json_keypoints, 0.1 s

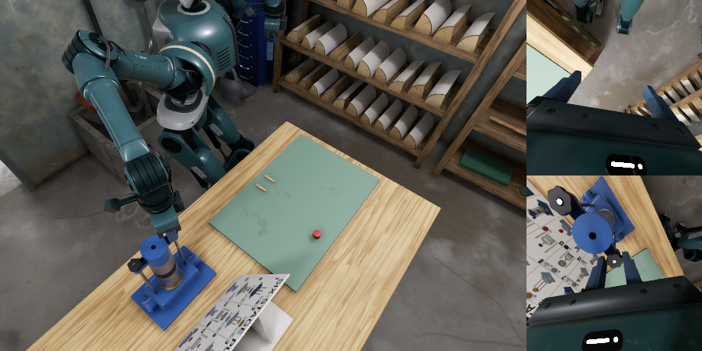R 148 -675 261, 0 0 -100, -58 81 0, 29. L 271 97 273, 0 0 -100, 0 100 0, 110. Base. Camera 401 -994 937, -8 60 -79, 99 16 2
{"right": {"points": [148.2, -674.4, 381.2, 162.2, -694.3, 261.2, 133.7, -654.8, 261.2]}, "left": {"points": [270.9, 97.4, 393.0, 271.0, 162.5, 273.0, 270.9, 32.5, 273.0]}, "base": [0.0, 0.0, 0.000]}

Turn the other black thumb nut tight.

{"right": {"points": [149.6, -675.0, 381.2, 161.4, -701.9, 261.2, 137.2, -648.4, 261.2]}, "left": {"points": [271.4, 97.6, 392.7, 271.3, 162.6, 272.7, 271.3, 32.6, 272.7]}, "base": [-0.2, -0.1, 0.000]}
